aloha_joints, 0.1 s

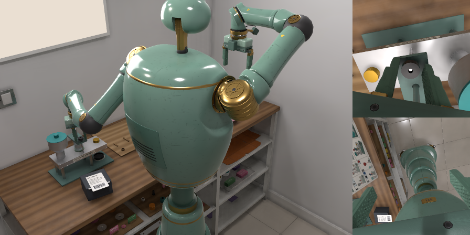R joints 124 8 -97 95 -90 104 -129, 347 26 582, 0 0 -100, 0 -100 0, 110. L joints -49 5 78 99 85 -110 -151, -135 581 199, 1 0 -100, -91 41 -1, 34. Torso joints 568. Base. Camera -766 -837 1113, 58 65 -48, 74 -68 -3
[-0.849, 0.095, 1.370, 1.721, 1.482, -1.919, -2.628, 0.31, 2.157, 0.144, -1.696, 1.657, -1.571, 1.807, -2.252, 1.00, 0.568, 0.000, 0.000, 0.000]

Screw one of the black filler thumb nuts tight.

[-0.838, 0.097, 1.380, 1.728, 1.482, -1.948, -2.231, 0.31, 2.158, 0.144, -1.696, 1.656, -1.571, 1.809, -2.254, 1.00, 0.567, 0.000, 0.000, 0.000]
